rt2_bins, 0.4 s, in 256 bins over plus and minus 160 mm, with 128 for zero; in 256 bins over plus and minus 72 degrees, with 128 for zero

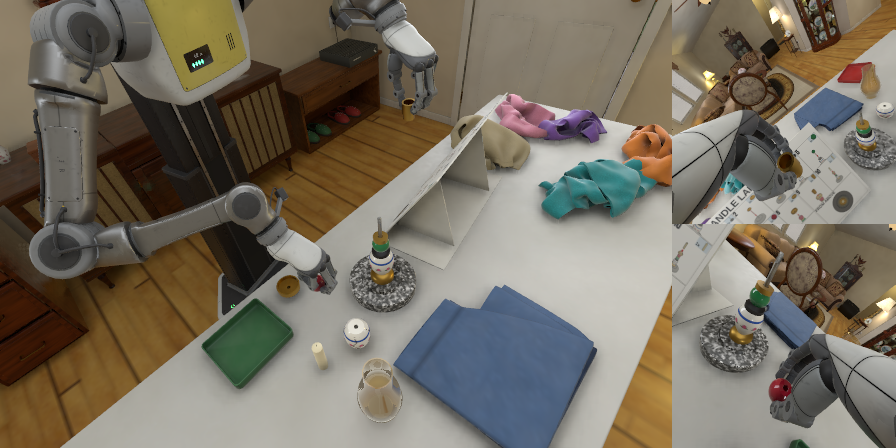R 516 -246 881, 0 0 -100, 100 0 0, 30, tips 15 26 134, 26 72 135, 7 73 135, -11 44 62. L 586 83 1144, 0 0 -100, -96 30 0, 20, tips 16 -33 133, 25 -71 135, 7 -68 135, -11 -47 60. Camera 848 -564 1492, -44 56 -70, 85 51 -12

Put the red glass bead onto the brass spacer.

0 141 144 197 128 128 129 217 128 129 128 128 127 128 128 126 128 128 130 127 128 128 128 128 128 128 241 128 128 128 128 128 128 128 128 128 128 128 128
